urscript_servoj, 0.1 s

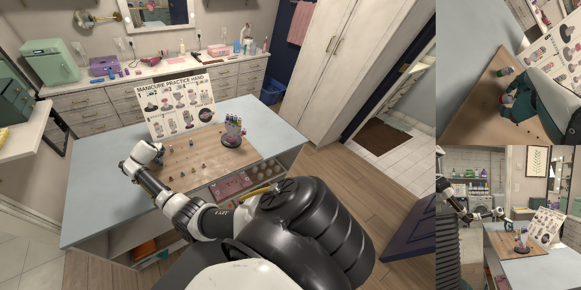R joints 32 -7 64 -34 -66 25, 598 -247 28, -9 -23 -97, 93 -37 0, 18, tips 15 24 124, 15 69 125, 6 43 74, -10 40 66, -22 39 59. Torso joints 375. Base. Head -48 46. Camera 56 -62 677, 45 -52 -73, -74 -67 2
servoj([0.5513, -0.1235, 1.1183, -0.5967, -1.1592, 0.4346])
rq_move(208)
set_thumb([0.015, 0.024, 0.124])
set_index([0.015, 0.069, 0.125])
set_middle([0.006, 0.043, 0.074])
set_ring([-0.010, 0.040, 0.066])
set_little([-0.022, 0.039, 0.059])
set_torso([0.375])
set_base([0.000, 0.000, 0.0000])
set_head([-0.8358, 0.7992])

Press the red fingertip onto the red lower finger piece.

rq_move(224)
set_thumb([0.015, 0.028, 0.124])
set_index([0.015, 0.064, 0.125])
set_middle([0.006, 0.043, 0.075])
set_ring([-0.010, 0.040, 0.065])
set_little([-0.021, 0.039, 0.059])
set_base([0.000, 0.000, 0.0001])
set_head([-0.8331, 0.7992])
